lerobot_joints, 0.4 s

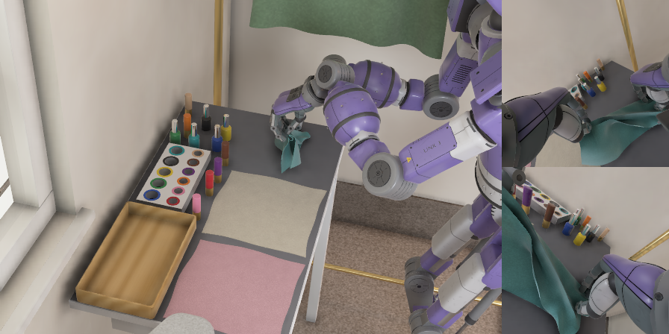R joints 21 13 2 102 6 -69 11, 476 -271 17, 0 0 -100, 99 -17 0, 15, tips 15 26 125, 21 57 126, 4 55 125, -13 54 122. L joints 57 1 -58 93 6 -89 51, 477 -107 124, -1 0 -100, -98 17 1, 0, tips 18 -48 121, 19 -60 126, 4 -52 124, -12 -50 122. Torso joints 495. Base. Camera 477 1466 1281, 4 -78 -63, -100 -9 4
{"right_j1.pos": 20.5, "right_j2.pos": 13.0, "right_j3.pos": 2.0, "right_j4.pos": 101.5, "right_j5.pos": 6.4, "right_j6.pos": -68.8, "right_j7.pos": 10.7, "right_grip.pos": 16, "right_thumb_x.pos": 14.9, "right_thumb_y.pos": 26.0, "right_thumb_z.pos": 124.6, "right_index_x.pos": 21.3, "right_index_y.pos": 57.2, "right_index_z.pos": 125.6, "right_middle_x.pos": 4.0, "right_middle_y.pos": 55.1, "right_middle_z.pos": 125.4, "right_ring_x.pos": -12.7, "right_ring_y.pos": 54.2, "right_ring_z.pos": 122.1, "left_j1.pos": 56.8, "left_j2.pos": 0.8, "left_j3.pos": -58.4, "left_j4.pos": 93.0, "left_j5.pos": 6.5, "left_j6.pos": -89.1, "left_j7.pos": 50.6, "left_grip.pos": 0, "left_thumb_x.pos": 17.6, "left_thumb_y.pos": -47.8, "left_thumb_z.pos": 120.8, "left_index_x.pos": 19.3, "left_index_y.pos": -60.4, "left_index_z.pos": 126.4, "left_middle_x.pos": 3.8, "left_middle_y.pos": -51.7, "left_middle_z.pos": 123.7, "left_ring_x.pos": -12.4, "left_ring_y.pos": -49.9, "left_ring_z.pos": 121.8, "t1.pos": 494.9, "forward.pos": 0.0, "left.pos": 0.0, "turn_left.pos": 0.0}

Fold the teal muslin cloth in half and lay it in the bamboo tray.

{"right_j1.pos": 20.3, "right_j2.pos": 12.9, "right_j3.pos": 2.0, "right_j4.pos": 101.3, "right_j5.pos": 6.3, "right_j6.pos": -68.2, "right_j7.pos": 10.7, "right_grip.pos": 0, "right_thumb_x.pos": 15.4, "right_thumb_y.pos": 28.2, "right_thumb_z.pos": 124.3, "right_index_x.pos": 21.4, "right_index_y.pos": 48.1, "right_index_z.pos": 124.9, "right_middle_x.pos": 4.0, "right_middle_y.pos": 46.7, "right_middle_z.pos": 125.0, "right_ring_x.pos": -12.7, "right_ring_y.pos": 47.3, "right_ring_z.pos": 121.1, "left_j1.pos": 56.9, "left_j2.pos": 0.8, "left_j3.pos": -58.4, "left_j4.pos": 93.0, "left_j5.pos": 6.5, "left_j6.pos": -89.1, "left_j7.pos": 50.6, "left_grip.pos": 0, "left_thumb_x.pos": 18.7, "left_thumb_y.pos": -66.8, "left_thumb_z.pos": 110.8, "left_index_x.pos": 19.7, "left_index_y.pos": -38.3, "left_index_z.pos": 117.2, "left_middle_x.pos": 4.3, "left_middle_y.pos": -45.9, "left_middle_z.pos": 120.6, "left_ring_x.pos": -12.4, "left_ring_y.pos": -49.8, "left_ring_z.pos": 121.8, "t1.pos": 494.8, "forward.pos": 0.0, "left.pos": 0.0, "turn_left.pos": 0.0}
